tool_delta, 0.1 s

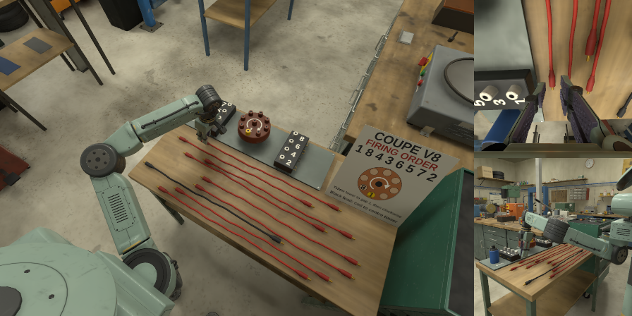R -142 787 569, -18 98 11, -56 0 -83, 26. Base. Camera 851, -1 86 51, 100 1 0

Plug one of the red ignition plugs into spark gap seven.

R501500504500500500500 B500500500
